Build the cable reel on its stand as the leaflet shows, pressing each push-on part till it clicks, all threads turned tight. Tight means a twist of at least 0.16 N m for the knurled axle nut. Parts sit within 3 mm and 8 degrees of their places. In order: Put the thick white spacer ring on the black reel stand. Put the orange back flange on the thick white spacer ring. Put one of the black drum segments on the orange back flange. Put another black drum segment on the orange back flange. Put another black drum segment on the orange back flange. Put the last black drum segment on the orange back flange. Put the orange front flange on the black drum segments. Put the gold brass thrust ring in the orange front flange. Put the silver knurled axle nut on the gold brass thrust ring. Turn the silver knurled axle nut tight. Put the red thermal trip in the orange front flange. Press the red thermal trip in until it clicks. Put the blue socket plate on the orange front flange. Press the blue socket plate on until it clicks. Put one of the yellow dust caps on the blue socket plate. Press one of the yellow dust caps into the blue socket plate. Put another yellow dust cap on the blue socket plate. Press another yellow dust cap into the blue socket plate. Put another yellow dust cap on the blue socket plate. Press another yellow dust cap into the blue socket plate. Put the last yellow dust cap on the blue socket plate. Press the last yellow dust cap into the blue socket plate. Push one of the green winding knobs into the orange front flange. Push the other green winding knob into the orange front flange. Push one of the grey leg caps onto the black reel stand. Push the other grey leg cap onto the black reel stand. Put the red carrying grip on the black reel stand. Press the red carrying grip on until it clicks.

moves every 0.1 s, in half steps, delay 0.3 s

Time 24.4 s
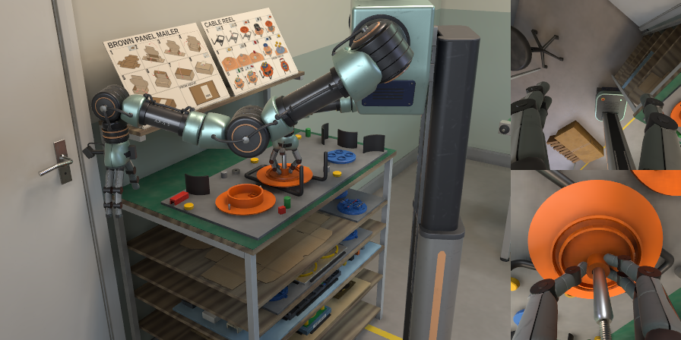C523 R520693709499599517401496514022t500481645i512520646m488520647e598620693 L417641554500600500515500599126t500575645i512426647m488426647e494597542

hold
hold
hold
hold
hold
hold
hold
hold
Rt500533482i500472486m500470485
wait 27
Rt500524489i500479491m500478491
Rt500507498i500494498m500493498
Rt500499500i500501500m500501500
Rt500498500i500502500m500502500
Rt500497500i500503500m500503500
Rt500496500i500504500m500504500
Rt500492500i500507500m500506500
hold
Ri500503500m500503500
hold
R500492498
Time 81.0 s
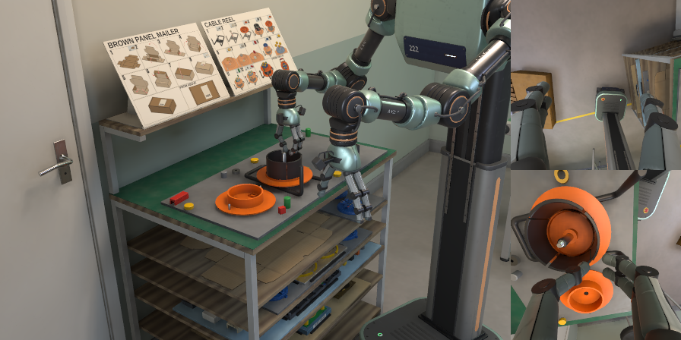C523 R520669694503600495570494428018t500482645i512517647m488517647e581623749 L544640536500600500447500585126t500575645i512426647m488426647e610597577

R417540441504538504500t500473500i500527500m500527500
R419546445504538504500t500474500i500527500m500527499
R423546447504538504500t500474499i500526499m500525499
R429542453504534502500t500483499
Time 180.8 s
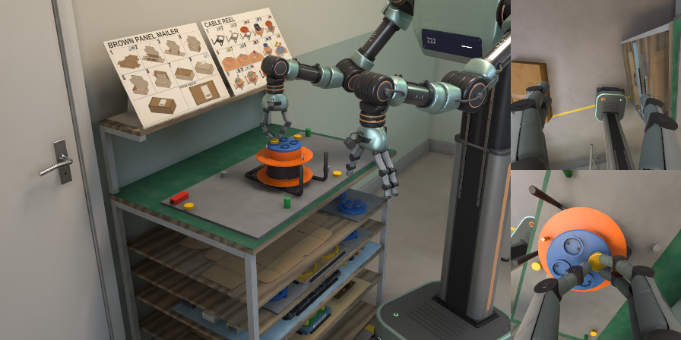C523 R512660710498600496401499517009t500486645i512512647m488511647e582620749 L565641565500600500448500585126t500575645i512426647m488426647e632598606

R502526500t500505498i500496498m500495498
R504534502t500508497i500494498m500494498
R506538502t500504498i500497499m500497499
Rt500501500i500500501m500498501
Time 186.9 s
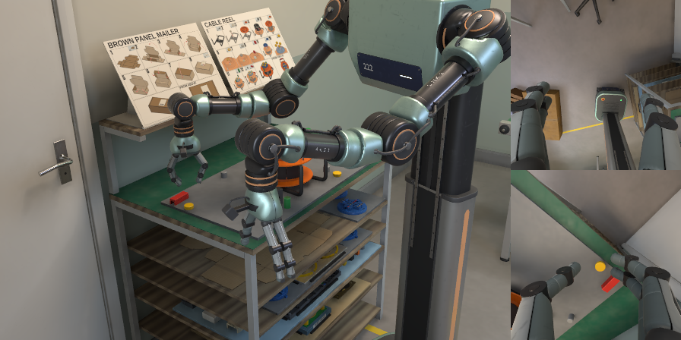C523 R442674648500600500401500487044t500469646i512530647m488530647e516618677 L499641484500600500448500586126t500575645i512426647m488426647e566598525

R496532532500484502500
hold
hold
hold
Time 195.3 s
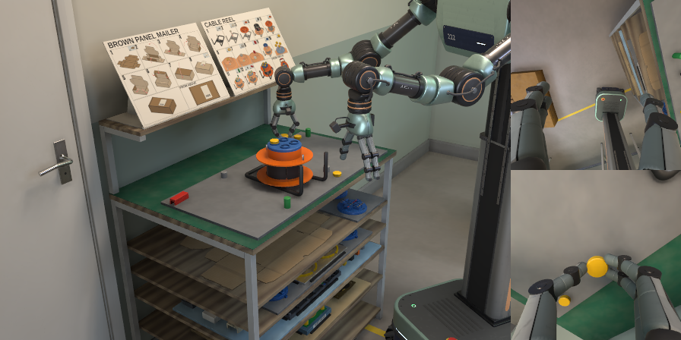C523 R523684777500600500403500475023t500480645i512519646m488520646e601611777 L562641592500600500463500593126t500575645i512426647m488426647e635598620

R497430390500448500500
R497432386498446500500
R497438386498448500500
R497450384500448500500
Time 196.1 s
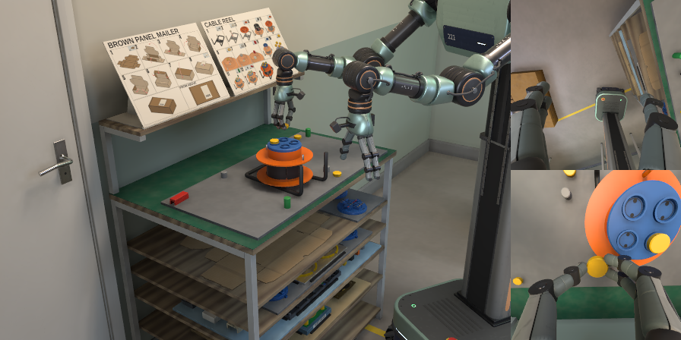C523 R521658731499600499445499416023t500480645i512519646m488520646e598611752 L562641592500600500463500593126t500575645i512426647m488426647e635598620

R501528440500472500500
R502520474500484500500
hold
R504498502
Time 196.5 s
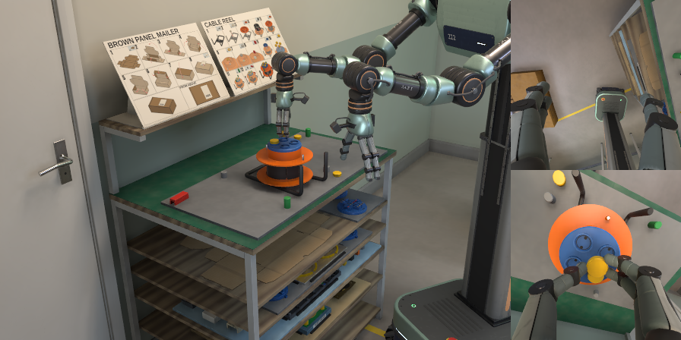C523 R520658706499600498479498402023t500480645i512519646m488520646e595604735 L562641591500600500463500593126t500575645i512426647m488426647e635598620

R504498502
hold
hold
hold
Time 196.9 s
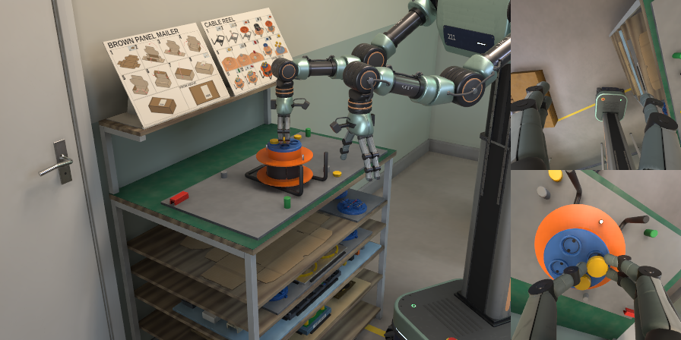C523 R520661702500600498486498401023t500480645i512519646m488520646e595602732 L562641592500600500463500593126t500575645i512426647m488426647e635598620

hold
R504498504
hold
hold
hold
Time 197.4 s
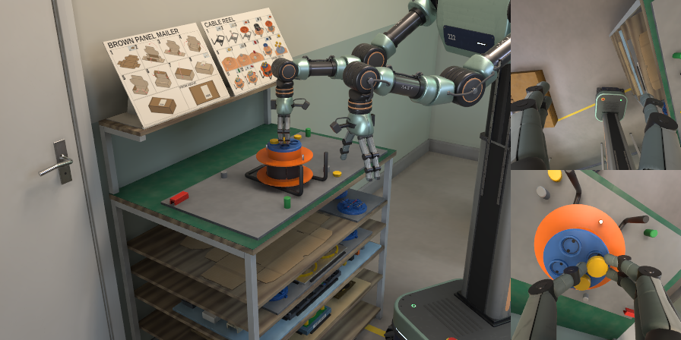C523 R520661702500600498486498401023t500480645i512519646m488520646e595602732 L562641591500600500463500593126t500575645i512426647m488426647e635598620

R502506504
R502516504
R504520504
R504516502
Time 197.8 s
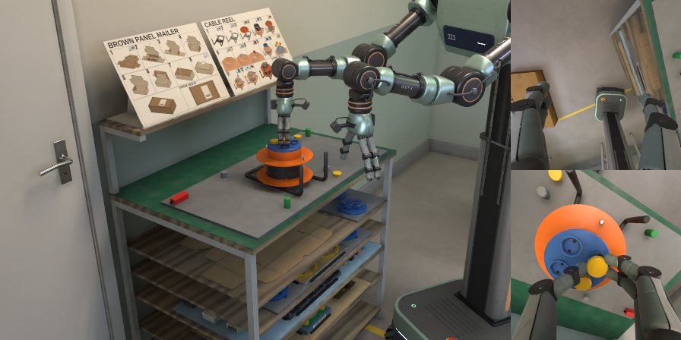C523 R520661702500600498486498401023t500480645i512519646m488520646e595602732 L562641591500600500463500593126t500575645i512426647m488426647e635598620

R504508502
hold
hold
hold
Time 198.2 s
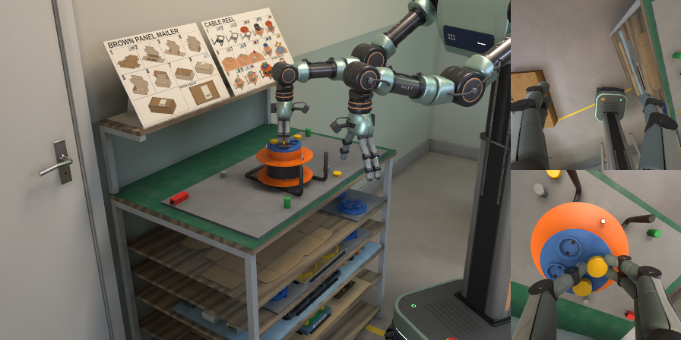C523 R520664702500600498486498401023t500480645i512519646m488520646e595602733 L562641591500600500463500593126t500575645i512426647m488426647e635598620

Rt500509497i500493498m500492498
Rt500499500i500499500m500499500
Rt500498500i500501500m500501500
Rt500497500i500503500m500503500
Ri500503500m500503500
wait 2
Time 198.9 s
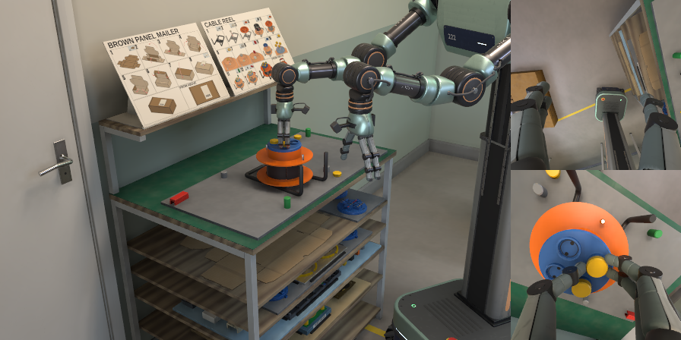C523 R520665702500600498486498401026t500478645i512521646m488522646e595602733 L562641591500600500463500593126t500575645i512426647m488426647e635598620

Rt500498500
R504488502
R504468502
R502462502t500503501i500496500m500495500
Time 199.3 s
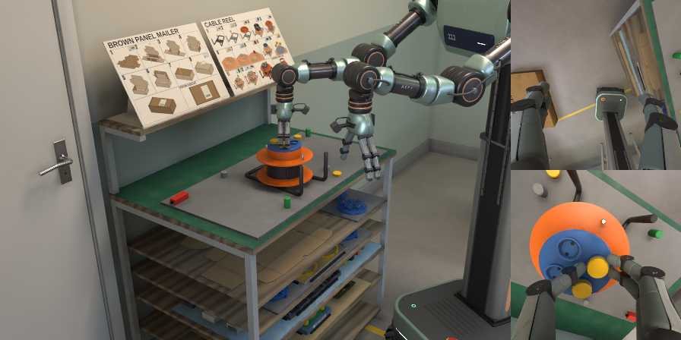C523 R520665703500600498485498401029t500477645i512523646m488524647e595602733 L562641591500600500463500593126t500575645i512426647m488426647e635598620

Rt500503501
Rt500504500i500496500m500495500
Rt500505500i500496500m500495500
Rt500505500i500496500m500495500
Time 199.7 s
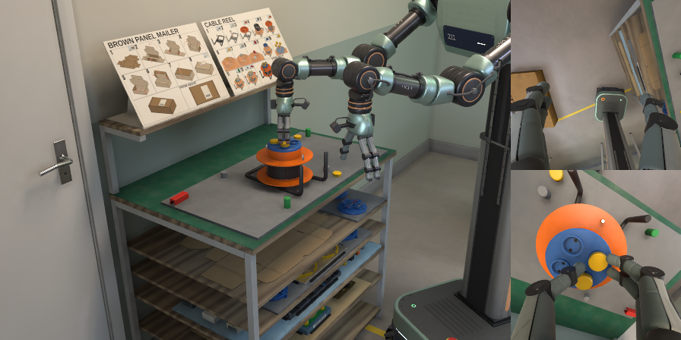C523 R520660703500600498485498401028t500477645i512522646m488522647e595603733 L562641591500600500463500593126t500575645i512426647m488426647e635598620

R504498502502500500500t500504500i500496500m500495500
Rt500504500i500496500m500495500
R504498502t500505500i500496500m500495500
R502500502502500500500i500496500m500495500
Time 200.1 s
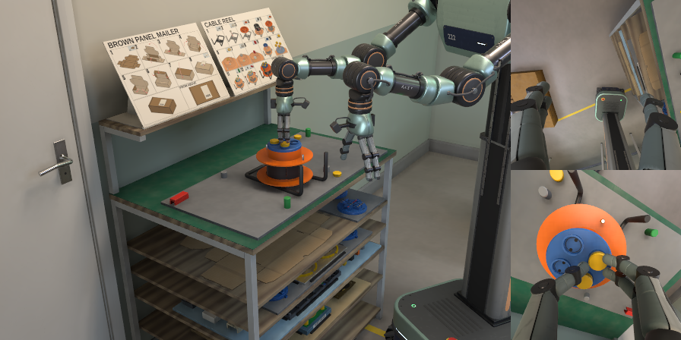C523 R520660703500600498485498401017t500482645i512517646m488516647e595603733 L562641591500600500463500593126t500575645i512426647m488426647e635598620

Rt500504500i500496500
R504504502t500503499i500498500m500497499
R504516502t500510496i500493498m500492497
R504526502t500502499i500499499m500498499
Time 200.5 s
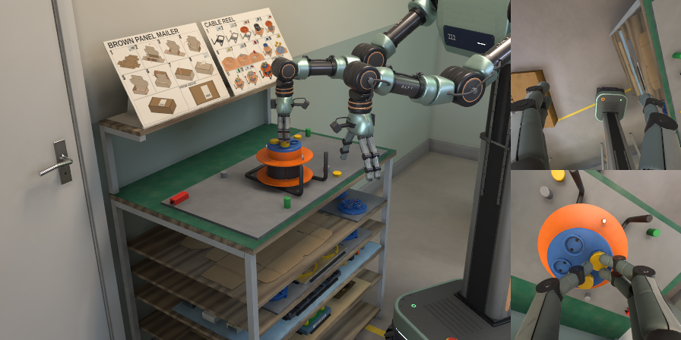C523 R520661703500600500485500401007t500487645i512512646m488511647e595602732 L562641591500600500463500593126t500575645i512426647m488426647e635598620

R506534502t500504498i500497499m500497499
R506538504t500502499i500499500m500500501
Rt500502500
Ri500499501
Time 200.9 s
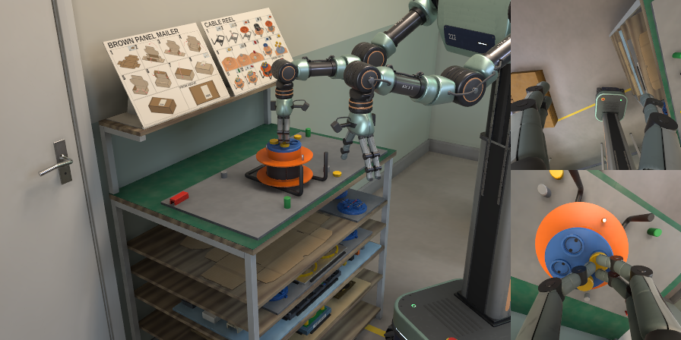C523 R519662703499600499485499401000t500491644i512509645m488506645e594601732 L563640591500600500463500593126t500575645i512426647m488426647e635598620

hold
hold
R508514506t500501500i500500501m500501500
R510492506t500497501i500503501m500505501
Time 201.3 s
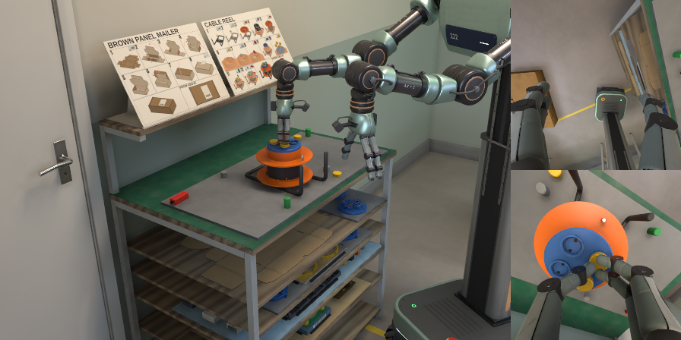C523 R519662703498600499485499401000t500491643i512509644m488506645e593600732 L563640591500600500463500593126t500575645i512426647m488426647e635597620

R518482508500492498500t500493502i500506502m500509502
R534474510500480500500t500492502i500507502m500509502
R564478519500462500500
R586488525500448500500
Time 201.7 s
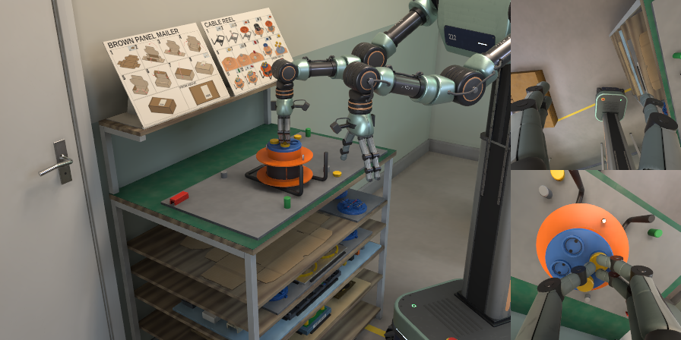C523 R520662703500600500486500401002t500490644i512510645m488508645e594602732 L562641591500600500463500593126t500575645i512426647m488426647e635597620

R600500529500436500500t500493500i500507500m500507500
R606508533500426500500t500485500i500515500m500515500
R608526533500416500500t500487500
R604550533502408500500
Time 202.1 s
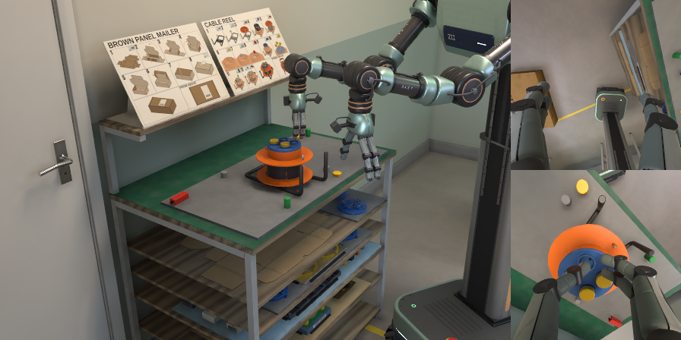C523 R533659707500600500516500401015t500483646i512515647m488515647e604614736 L562640591500600500463500593126t500575645i512426647m488426647e635598620

R592574529502406498500
R572594523502410498500
R554602517500416500500
R542596513500428500500
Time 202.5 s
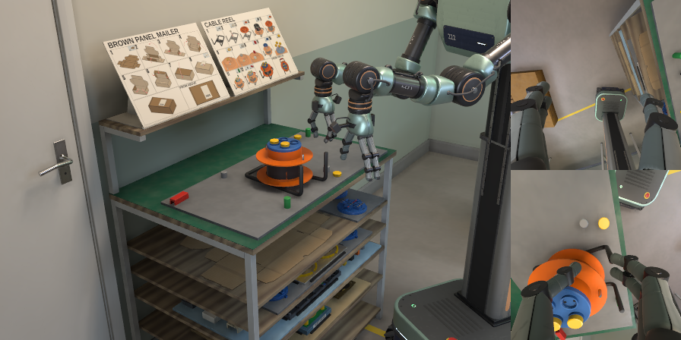C523 R555666714499600500570501429042t500470646i512529647m488529647e625628742 L562641591500600500463500593126t500575645i512426647m488426647e635598620

R530574508500448500500
R516536504500474500500
hold
hold
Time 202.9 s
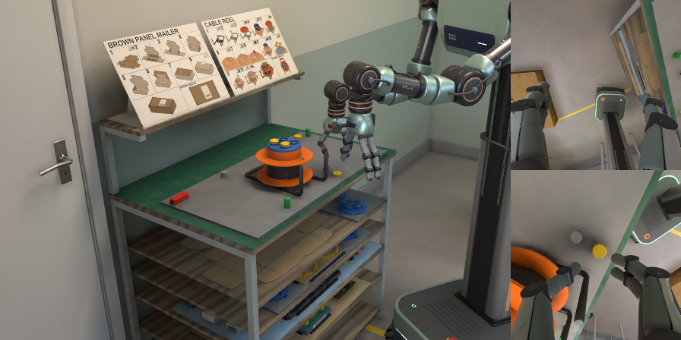C523 R566687718500600500598500478044t500469646i512530647m488530647e639633746 L562641591500600500463500593126t500575645i512426647m488426647e635597620

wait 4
R500500500
hold
R500498500
hold
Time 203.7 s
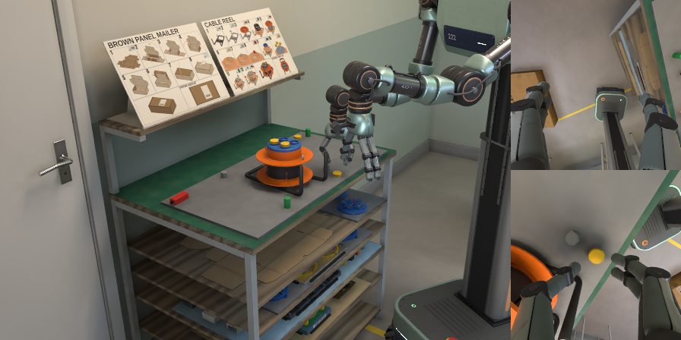C523 R567690718500600500599500485044t500469646i512530647m488530647e641634747 L562641591500600500463500593126t500575645i512426647m488426647e635597620

hold
R502526498
R502552498
R504554498
R502540500
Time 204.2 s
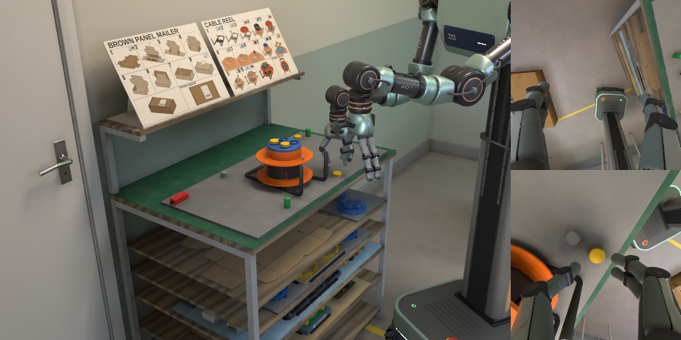C523 R566690718500600500599500485044t500469646i512530647m488530647e641633747 L562641591500600500463500593126t500575645i512426647m488426647e635597620

R502522500
hold
hold
Rt500504500i500495500m500496500
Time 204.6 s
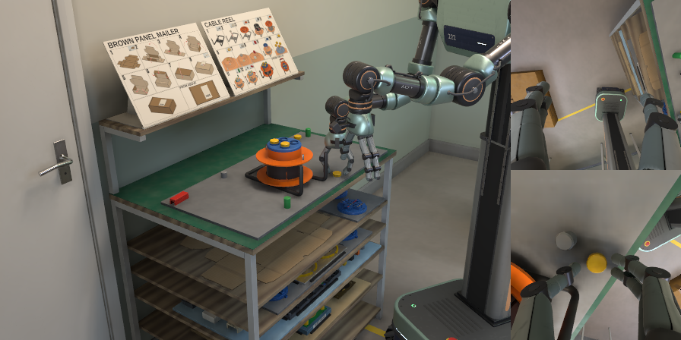C523 R566700717500600500599500485044t500469646i512530647m488530647e640633747 L562641591500600500463500593126t500575645i512426647m488426647e635597620

Rt500512500i500488500m500488500
Rt500512500i500488500m500488500
Rt500505499i500496499m500496499
Rt500511496i500491497m500492497
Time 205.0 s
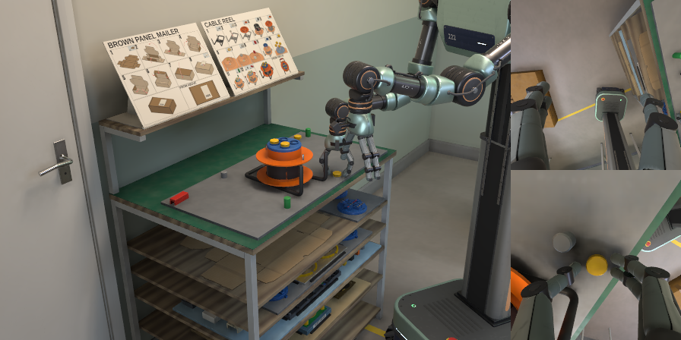C523 R566701717500600500599500485040t500471646i512528647m488528647e640633747 L562641591500600500463500593126t500575645i512426647m488426647e635598620

Rt500518493i500486495m500487496
Rt500518493i500485495m500486496
Rt500518493i500484495
hold
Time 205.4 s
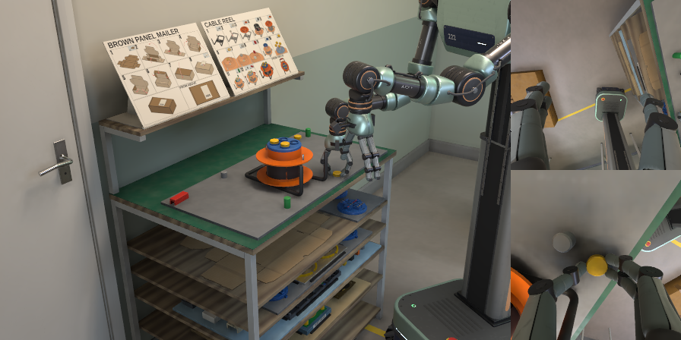C523 R566701717500600500599500485024t500479645i512521646m488520646e640633747 L562641591500600500463500593126t500575645i512426647m488426647e635597620

Rt500516494i500486495m500489496
Rt500515494
R500492502
R494466500
R484434498
R470406496
R462390494
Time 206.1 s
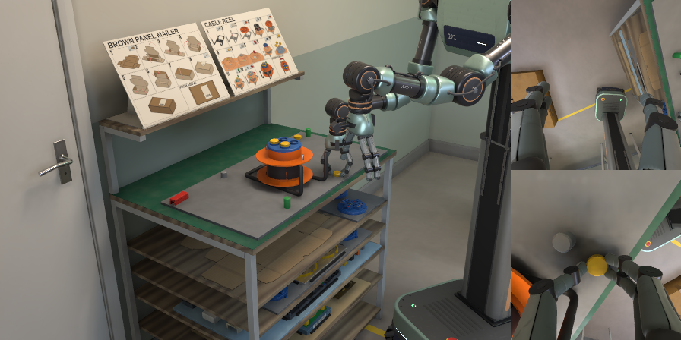C523 R566700717500600500599500485023t500480645i512521646m488519646e640633747 L562641591500600500463500593126t500575645i512426647m488426647e635597620

R458386493500500498500t500517493i500485495m500488496
R454390493t500518493i500484495m500487496
R438398491500502498500
R422418487
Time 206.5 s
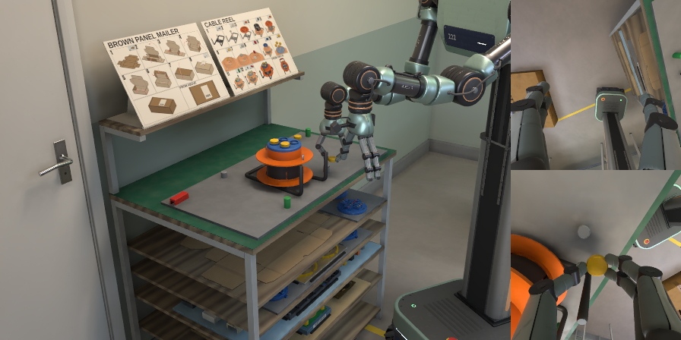C523 R561683716500600500599500485023t500480645i512521646m488519646e635632745 L562641591500600500463500593126t500575645i512426647m488426647e635597620

R400444483500502498500
R394476483
R406496485
R432506489
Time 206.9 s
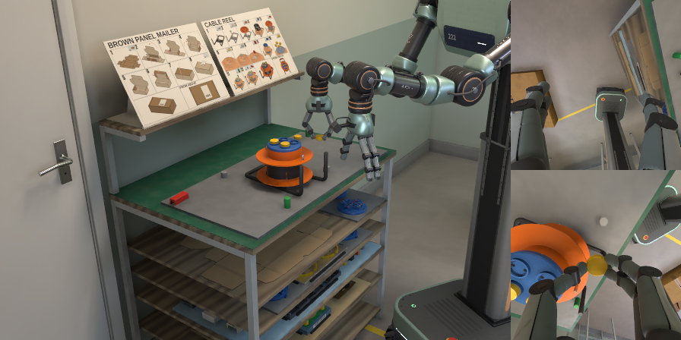C523 R547662714501600500599499484023t500480645i512520646m488519646e619625742 L562641591500600500463500593126t500575645i512426647m488426647e635598620

R468506496
R492500500498500502500
hold
hold
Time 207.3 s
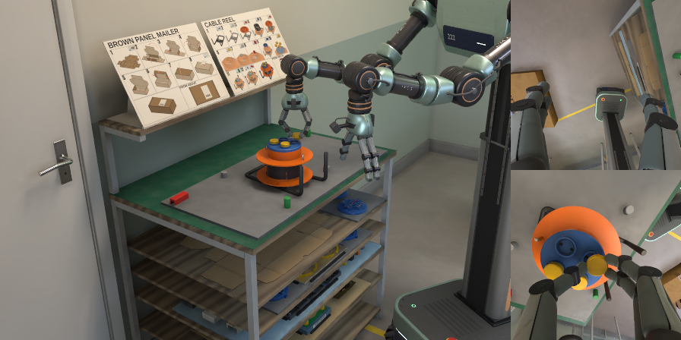C523 R528660711503600500599497483023t500480645i512520646m488519646e602612738 L562641591500600500463500593126t500575645i512426647m488426647e635598620

hold
hold
hold
R504508502502500500500
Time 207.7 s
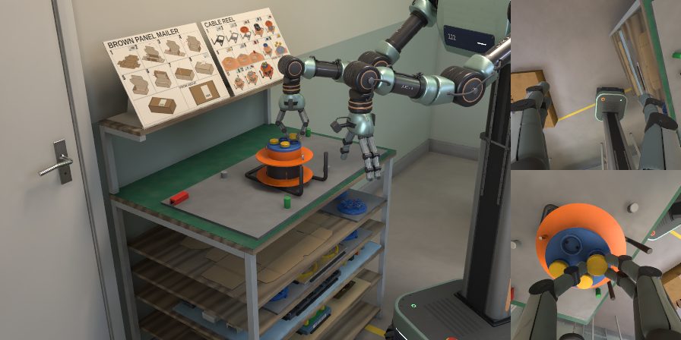C523 R527660710502600499599498483023t500480645i512520646m488519646e600611738 L562641592500600500463500593126t500575645i512426647m488426647e635598620

R506516502504500498500
R506520502
R504514500
R504508500
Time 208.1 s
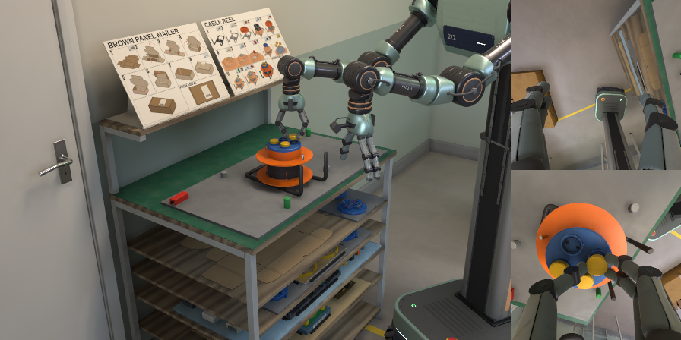C523 R526661710502600500599498483023t500480645i512520646m488519646e601611738 L562641591500600500463500593126t500575645i512426647m488426647e635598620

hold
hold
Rt500509497i500492498m500493498
Rt500501500i500499500m500499500
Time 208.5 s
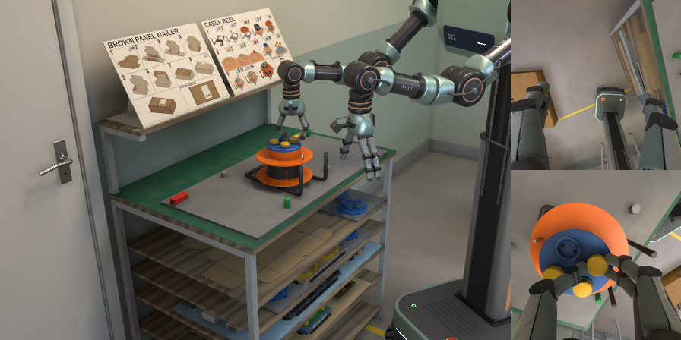C523 R527665711503600501599497483023t500480645i512520646m488519646e601611737 L562641591500600500463500593126t500575645i512426647m488426647e635598620

Rt500499500i500501500m500501500
Rt500497500i500503500m500503500
Rt500497500i500503500m500504500
Ri500503500m500503500
Rt500498500m500502500
Ri500501500
R502488502
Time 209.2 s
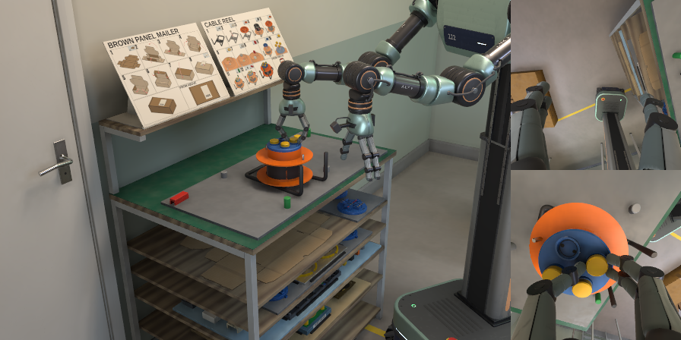C523 R527665711503600501599497483029t500477645i512523647m488522647e601611737 L562641591500600500463500593126t500575645i512426647m488426647e635598620

R502470502
R502466500t500505500i500494500m500495500
R502480500500500502500
Ri500494500m500495500
R502498502500500502500t500505500i500494500m500495500
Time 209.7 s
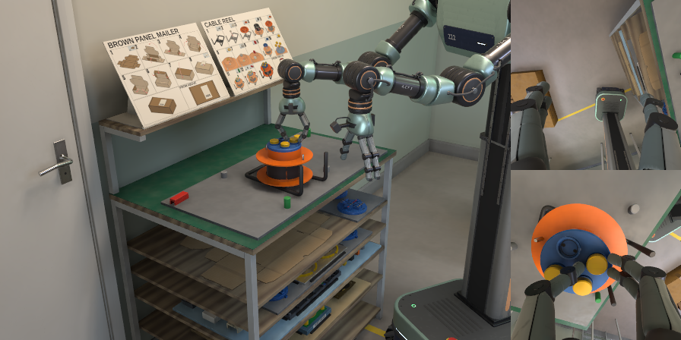C523 R527663711503600501599497483033t500475645i512525647m488524647e600611738 L562641591500600500463500593126t500575645i512426647m488426647e635598620

Ri500494500m500495500
R502500502498500502500t500504500i500494500m500495500
R502500502t500504500i500494500m500495500
Rt500504500i500495500m500495500
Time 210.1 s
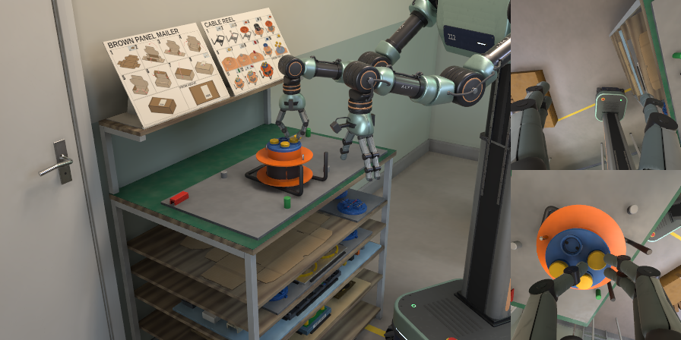C523 R527660711502600501599498483021t500480645i512518647m488518647e601611737 L562641591500600500463500593126t500575645i512426647m488426647e635598620

R502498502500500502500t500504500m500495500
Rt500502499i500497499m500498499
R502506502t500507497i500493497m500494498
R502518502t500502499i500497499m500498499
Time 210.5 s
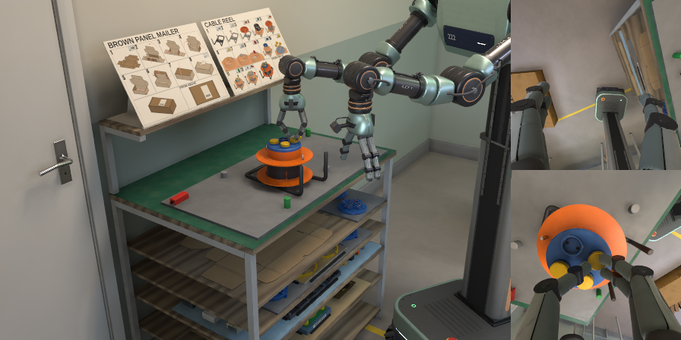C523 R527661711501600500599499483010t500485645i512512647m488513647e601611738 L562641591500600500463500593126t500575645i512426647m488426647e635598620

R502526502t500507498i500494498m500494498
R504534502t500512495i500491497m500491497
R502538502500500500500t500514493i500489496m500489496
R504536502t500511495i500492497m500492497
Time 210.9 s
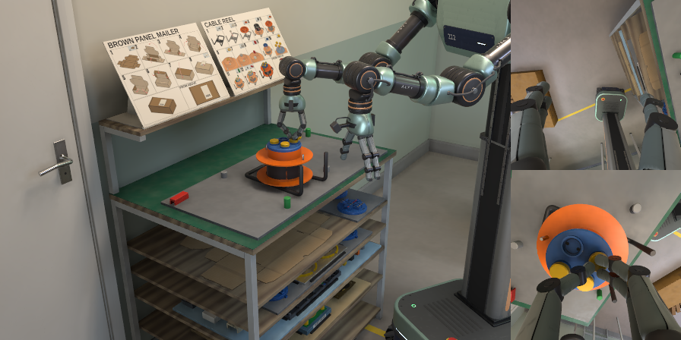C523 R526662711500600500599500483000t500491643i512506645m488507645e601612738 L562641591500600500463500593126t500575645i512426647m488426647e635598620

Rt500507497i500495498m500495498
Ri500496499
R502534504t500506498m500496499
R504522504t500504499i500497500m500497500
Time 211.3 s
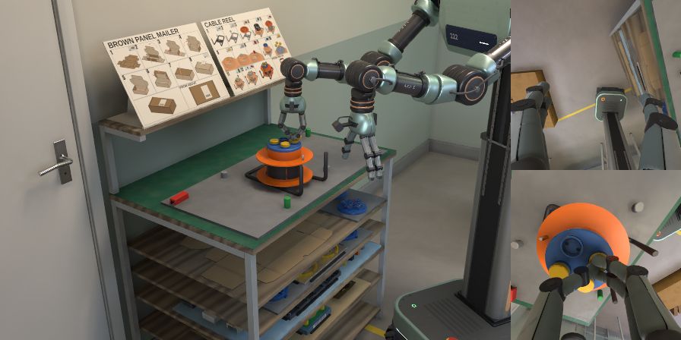C523 R527663711498600500599502483000t500496641i512502643m488503643e601611738 L563640591500600500463500593126t500575645i512426647m488426647e635597620

R504500504t500498502i500503502m500503502
R504484510500504498500t500490503i500510503m500509503
R506476520500512498500t500488504i500512503m500512503
R511474546498532500500m500509502
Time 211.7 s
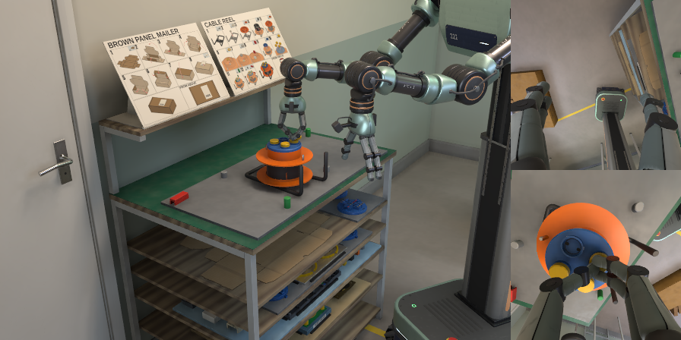C523 R526663711499600500599501483000t500496641i512503643m488503643e601611738 L563641591500600500463500593126t500575645i512426647m488426647e635597620

R517482580498556502500
R519492608498576502500t500492501i500509501m500509501
R516498618496584500500t500484500i500516500m500516500
R512502622498588502500t500486500i500514500m500514500
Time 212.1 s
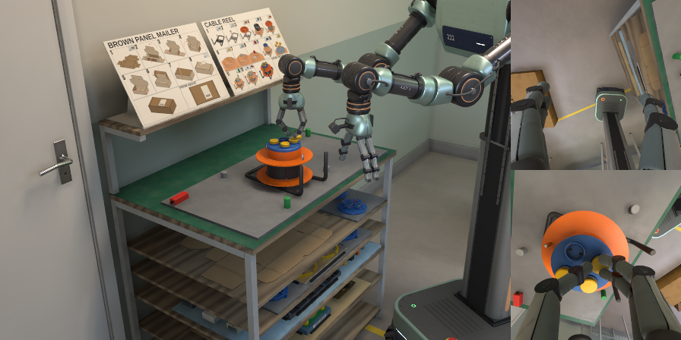C523 R526660715500600500596500473010t500485645i512513646m488513646e602613741 L561641591500600500463500593126t500575645i512426647m488426647e635598620

R512506618498586502500
R515512614498588502500
R517518616498590502500
R519528614500590502500
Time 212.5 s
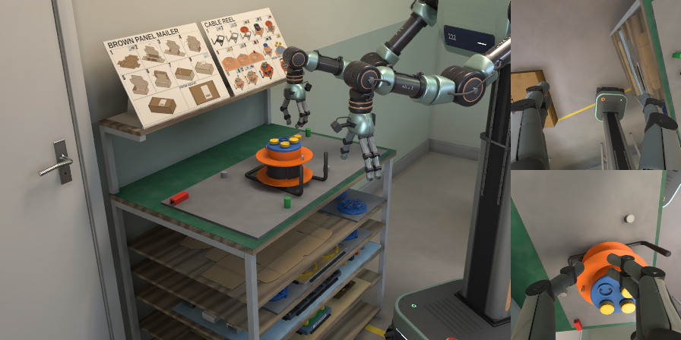C523 R530659739498600499565500424037t500472646i512526647m488526646e606618762 L562641592500600500463500593126t500575645i512426647m488426647e635598620

R517538610500588502500
R517546610500588502500
R515548604502586504500
R515550604502586504500
